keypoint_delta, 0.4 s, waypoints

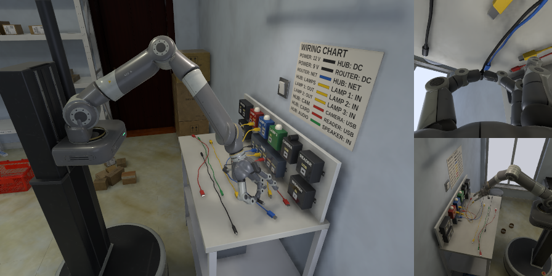R 190 609 682, 40 87 -30, 65 -4 76, 4, tips 0 -17 158, 30 102 174, 0 11 161, -30 95 176. Camera 671, 0 45 89, 100 1 0

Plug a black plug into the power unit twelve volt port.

R486497507504500505498501499t500508496i500506496m500489493r500500500
